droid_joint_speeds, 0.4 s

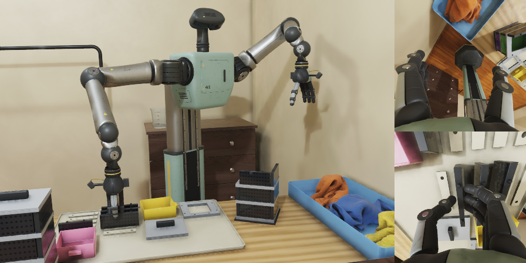R joints 88 108 -131 97 -47 -4 -69, 184 -629 72, -1 0 -100, -83 56 1, 16, tips 0 -17 145, 23 16 146, 0 16 146, -23 15 147. L joints 138 35 -126 113 -71 33 -109, 482 201 445, 0 0 -100, 0 -100 0, 126, tips 0 76 145, 23 -74 147, 0 -74 147, -23 -74 147. Torso joints 840. Base. Camera 1373 -1314 607, -71 68 -17, 69 72 -3

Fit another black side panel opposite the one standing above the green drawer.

[-0.19, -0.04, 0.12, 0.01, 0.06, 0.04, 0.05, 1.00, 0.000, 0.004, 0.000, 0.000, -0.001, 0.000, 0.000, -0.002, 0.000, 0.000, -0.004, 0.000, 0.02, -0.01, 0.00, -0.01, -0.01, 0.02, -0.01, 0.00, 0.000, 0.000, 0.000, 0.000, 0.000, 0.000, 0.000, 0.000, 0.000, 0.000, 0.000, 0.000, -0.010, 0.000, 0.000, 0.000]
